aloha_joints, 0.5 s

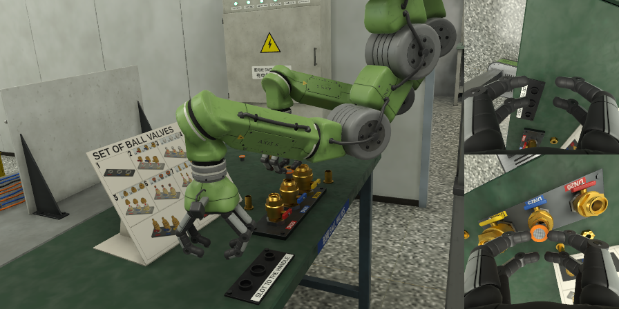R joints -30 -21 42 87 128 137 87, 373 -30 118, 0 0 -100, 34 94 0, 22, tips 19 -22 131, 18 16 131, -18 12 129, -18 -11 130. L joints 49 -21 44 86 125 141 -91, 304 455 132, 0 0 -100, 97 23 0, 37, tips 19 27 130, 18 -26 131, -18 -26 130, -18 26 131. Torso joints 847. Base. Camera -84 1045 532, 48 -83 -29, -88 -48 -8
[0.858, -0.359, 0.768, 1.502, 2.183, 2.469, -1.586, 0.29, 0.019, 0.027, 0.130, 0.018, -0.026, 0.131, -0.018, -0.026, 0.130, -0.018, 0.026, 0.131, -0.517, -0.359, 0.726, 1.511, 2.233, 2.399, 1.521, 0.17, 0.019, -0.022, 0.131, 0.018, 0.016, 0.131, -0.018, 0.012, 0.129, -0.018, -0.011, 0.130, 0.847, 0.000, 0.000, 0.000]

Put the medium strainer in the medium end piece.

[0.858, -0.359, 0.769, 1.502, 2.183, 2.469, -1.586, 0.29, 0.019, 0.026, 0.130, 0.018, -0.027, 0.131, -0.018, -0.026, 0.130, -0.018, 0.026, 0.131, -0.520, -0.340, 0.682, 1.507, 2.270, 2.347, 1.560, 0.06, 0.019, -0.019, 0.129, 0.018, 0.012, 0.128, -0.018, 0.012, 0.130, -0.018, -0.012, 0.130, 0.848, 0.000, 0.000, 0.000]
